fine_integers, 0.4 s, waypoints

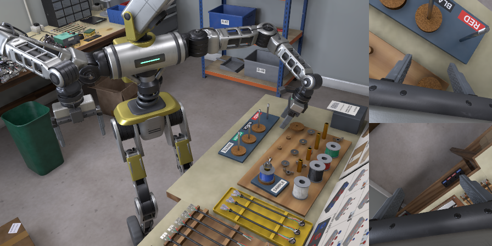R 352 -305 291, 0 0 -100, 0 100 0, 110. L 301 491 57, -27 -32 -91, -76 65 0, 72. Base. Camera 1229 -304 868, -77 29 -56, 39 92 -7
35222,-30497,29112,1,31412,0,11000,30136,49091,5679,11540,-24877,2535,7171,0,0,0

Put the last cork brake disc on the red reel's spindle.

35216,-30501,29109,2,31414,2,11000,32911,54205,5751,11557,-24925,2472,7171,5,-2,-1
